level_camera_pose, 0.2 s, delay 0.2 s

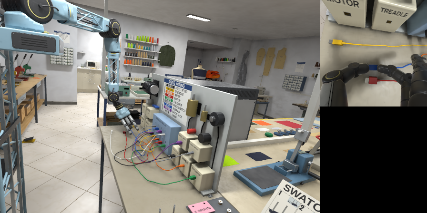R -178 525 1340, 49 87 8, 41 -15 -90, 18, tips 0 -23 158, 30 107 170, 0 19 160, -30 106 170. Base. Camera 565, 3 24 97, 99 -11 0
R456631585549587508541485410018t500500500i500500500m500500500r500500500 B500500500

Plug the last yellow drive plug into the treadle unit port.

R448631579550586507547480414004t500503499m500497498r500499500
